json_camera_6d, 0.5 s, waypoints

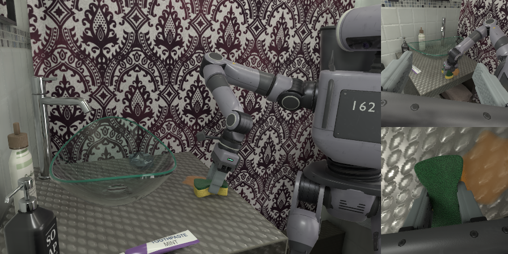R 65 177 833, -36 91 19, -15 -26 95, 39. L 550 -152 575, -97 -2 24, 24 -12 96, 94. Camera 400, 3 -97 -25
{"right": {"position": [0.065, 0.177, 0.833], "rotation": [-0.919, -0.315, -0.236, -0.155, -0.261, 0.953], "gripper": 0.039}, "left": {"position": [0.550, -0.152, 0.575], "rotation": [-0.006, -0.992, -0.125, 0.240, -0.123, 0.963], "gripper": 0.094}}

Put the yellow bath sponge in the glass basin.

{"right": {"position": [0.045, 0.161, 0.891], "rotation": [-0.920, -0.315, -0.235, -0.154, -0.261, 0.953], "gripper": 0.038}, "left": {"position": [0.550, -0.151, 0.575], "rotation": [-0.007, -0.992, -0.125, 0.240, -0.123, 0.963], "gripper": 0.094}}
